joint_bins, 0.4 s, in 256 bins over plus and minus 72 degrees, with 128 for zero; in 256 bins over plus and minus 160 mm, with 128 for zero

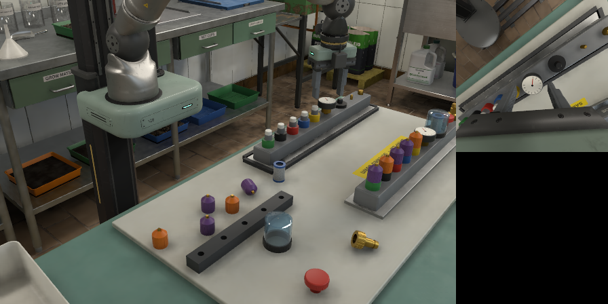R joints -6 37 33 93 -23 58 -104, 524 266 117, 0 0 -100, 50 87 0, 60. Torso joints 530. Camera 1079 -722 542, -59 65 -48, 74 68 0

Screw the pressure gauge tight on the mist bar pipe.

128 129 128 129 127 126 128 139 128
